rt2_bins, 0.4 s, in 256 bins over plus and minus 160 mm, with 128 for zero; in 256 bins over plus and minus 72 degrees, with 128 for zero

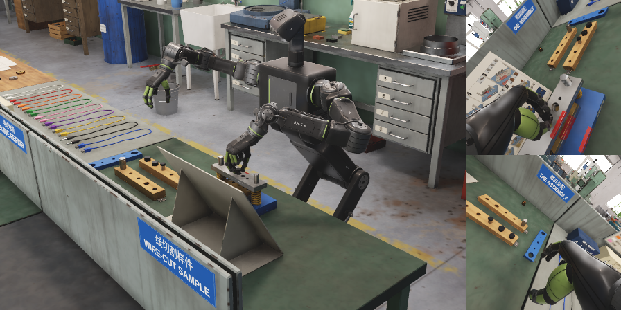R 435 -391 211, 0 1 -100, 100 -1 0, 68, tips 15 5 124, 24 88 126, 6 88 125, -10 41 66, -21 40 59. L 500 198 129, 1 2 -100, -86 51 0, 11, tips 15 -32 124, 24 -58 125, 6 -58 125, -10 -43 56, -22 -41 51. Base. Camera 1590 1516 939, -58 -71 -41, -77 64 -3

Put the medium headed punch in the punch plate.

0 128 128 128 128 128 128 73 128 128 128 128 128 128 128 128 128 128 128 128 128 128 128 128 128 124 128 128 128 255 128 128 128 128 128 128 128 128 128 128 128 128 128 128 128 128 128 128
